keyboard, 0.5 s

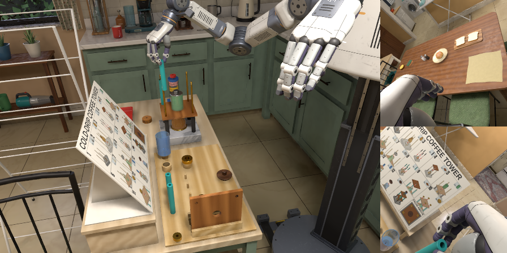R -129 361 1081, 1 100 -1, -82 0 -58, 9, tips 15 34 124, 25 57 125, 6 58 125, -10 43 56, -22 42 51. L 192 211 486, 0 100 0, 76 0 64, 96, tips 15 12 123, 21 -106 124, 4 -106 125, -13 -107 122, -28 -104 102. Base. Camera 773, -3 52 85, 100 5 0

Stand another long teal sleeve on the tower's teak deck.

R> a7 r10 w29 x9
